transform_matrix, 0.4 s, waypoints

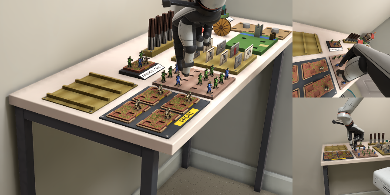R 573 64 73, 0 -2 -100, 43 -90 2, 3, tips 21 48 176, 22 84 178, 9 62 104, -14 57 93, -30 56 83. Camera 427 1264 501, 18 -90 -40, -98 -22 5
matrix: 0.903 0.430 -0.003 0.573 0.430 -0.903 -0.024 0.064 -0.013 0.020 -1.000 0.073; gripper: 0.003; thumb: 0.021 0.048 0.176; index: 0.022 0.084 0.178; middle: 0.009 0.062 0.104; ring: -0.014 0.057 0.093; little: -0.030 0.056 0.083

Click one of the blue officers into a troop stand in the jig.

matrix: 0.866 0.500 0.015 0.586 0.500 -0.865 -0.045 0.035 -0.010 0.046 -0.999 0.068; gripper: 0.004; index: 0.022 0.085 0.178; middle: 0.009 0.062 0.105; ring: -0.014 0.057 0.094; little: -0.030 0.056 0.085
